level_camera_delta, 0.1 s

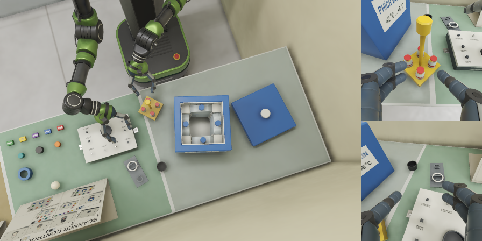R -251 1200 123, 50 58 -65, -79 0 -61, 69, tips 0 -44 146, 12 43 147, -12 42 147. L -157 1242 322, 21 61 -76, -97 1 -26, 51, tips 0 35 146, 12 -33 146, -12 -33 147. Base. Camera 1350, 1 99 15, 100 -1 0

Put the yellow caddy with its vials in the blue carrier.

R500500500500500500501t500500500i500500500m500500500 L511446508500532499501t500501500i500499500m500499500 B500500500
